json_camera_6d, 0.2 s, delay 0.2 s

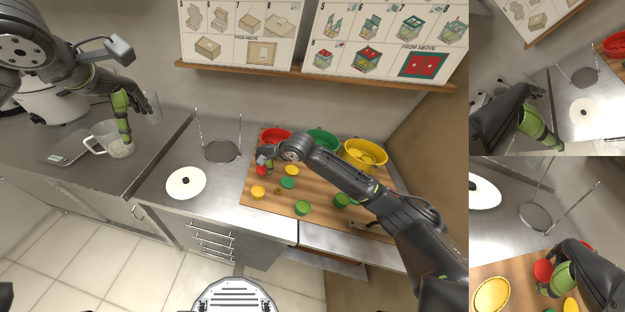R 109 46 631, -1 69 72, -44 -65 62, 33, tips 15 13 124, 15 79 126, 6 43 74, -10 40 66, -21 39 59. L -230 -79 387, 0 69 72, 0 72 -69, 96, tips 15 12 123, 21 -106 124, 4 -106 125, -13 -107 122, -28 -104 102. Base. Head 0 46. Camera 541, 0 -69 -72
{"right": {"position": [0.109, 0.046, 0.631], "rotation": [-0.899, 0.313, -0.308, -0.439, -0.650, 0.620], "gripper": 0.033, "thumb": [0.015, 0.013, 0.124], "index": [0.015, 0.079, 0.126], "middle": [0.006, 0.043, 0.074], "ring": [-0.010, 0.040, 0.066], "little": [-0.021, 0.039, 0.059]}, "left": {"position": [-0.230, -0.079, 0.387], "rotation": [1.000, 0.000, 0.000, 0.000, 0.721, -0.693], "gripper": 0.096, "thumb": [0.015, 0.012, 0.123], "index": [0.021, -0.106, 0.124], "middle": [0.004, -0.106, 0.125], "ring": [-0.013, -0.107, 0.122], "little": [-0.028, -0.104, 0.102]}, "base": [0.000, 0.000, 0.000], "head": [0.000, 0.800]}

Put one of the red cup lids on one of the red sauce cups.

{"right": {"position": [0.188, 0.034, 0.613], "rotation": [-1.000, 0.019, -0.020, -0.027, -0.724, 0.689], "gripper": 0.017, "thumb": [0.015, 0.022, 0.123], "index": [0.016, 0.071, 0.125], "middle": [0.006, 0.043, 0.068], "ring": [-0.010, 0.040, 0.060], "little": [-0.020, 0.039, 0.056]}, "left": {"position": [-0.229, -0.079, 0.387], "rotation": [1.000, 0.000, 0.001, 0.001, 0.721, -0.693], "gripper": 0.096, "thumb": [0.015, 0.012, 0.123], "index": [0.021, -0.106, 0.124], "middle": [0.004, -0.106, 0.125], "ring": [-0.013, -0.107, 0.122], "little": [-0.028, -0.104, 0.102]}, "base": [0.000, 0.000, 0.000], "head": [0.001, 0.800]}
